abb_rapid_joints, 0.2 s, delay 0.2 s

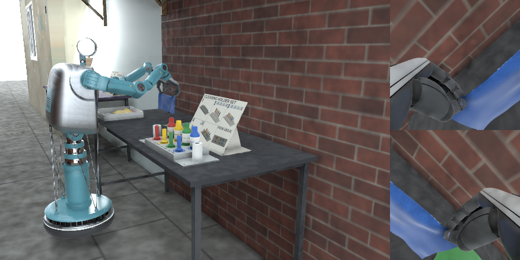R joints 81 0 -30 58 16 -89 25, 704 -100 199, -1 -1 -100, 100 0 -1, 1, tips 16 41 123, 20 57 125, 4 55 124. L joints 81 0 -30 58 17 -89 25, 704 100 198, -1 0 -100, -100 1 1, 0, tips 17 -42 122, 22 -58 124, 5 -55 123. Torso joints 247. Base. Camera -503 -2412 532, 50 84 -22, 86 -51 0
T_ROB_R: MoveAbsJ [81.2,-0.2,-30.1,58.0,16.1,-89.0,25.0], vmax, fine, tool0;
T_ROB_R: g_MoveTo 0.6;
T_ROB_R: Set_thumb [15.6,40.7,122.8];
T_ROB_R: Set_index [19.6,57.5,125.0];
T_ROB_R: Set_middle [3.7,55.3,124.1];
T_ROB_L: MoveAbsJ [81.2,0.3,-30.4,58.4,17.1,-88.8,25.1], vmax, fine, tool0;
T_ROB_L: g_MoveTo 0.0;
T_ROB_L: Set_thumb [17.2,-42.0,121.9];
T_ROB_L: Set_index [21.9,-57.5,124.2];
T_ROB_L: Set_middle [4.6,-55.2,123.3];
Set_torso [247.2];
Set_base [0.0,0.0,0.0];

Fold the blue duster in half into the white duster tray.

T_ROB_R: MoveAbsJ [82.6,-0.3,-29.7,58.7,16.4,-91.1,24.9], vmax, fine, tool0;
T_ROB_R: g_MoveTo 0.0;
T_ROB_R: Set_thumb [18.3,61.6,113.6];
T_ROB_R: Set_index [19.9,41.3,117.9];
T_ROB_R: Set_middle [4.1,49.9,121.7];
T_ROB_L: MoveAbsJ [82.7,0.1,-30.0,58.6,17.4,-90.7,24.9], vmax, fine, tool0;
T_ROB_L: Set_thumb [18.1,-59.9,113.8];
T_ROB_L: Set_index [20.4,-42.9,118.2];
T_ROB_L: Set_middle [4.4,-51.0,121.2];
Set_base [0.0,0.1,0.0];
